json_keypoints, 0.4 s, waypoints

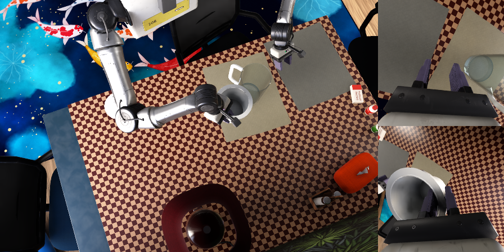R 558 -13 1120, 31 36 -88, 47 -86 -19, 20. L 436 400 913, 49 0 -87, 7 -100 4, 42. Base. Camera 803 -315 2297, -23 13 -96, 51 86 0
{"right": {"points": [520.7, -56.2, 1225.9, 548.9, 4.6, 1124.3, 567.7, -30.2, 1116.7]}, "left": {"points": [376.9, 399.9, 1017.4, 437.7, 368.6, 913.9, 433.3, 430.9, 911.4]}, "base": [0.0, 0.0, 0.000]}

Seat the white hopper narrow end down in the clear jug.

{"right": {"points": [498.9, 39.4, 1288.3, 520.3, 97.0, 1184.7, 533.0, 81.5, 1180.8]}, "left": {"points": [377.0, 400.1, 1017.6, 437.8, 368.9, 914.1, 433.5, 431.1, 911.6]}, "base": [0.1, 0.0, 0.000]}
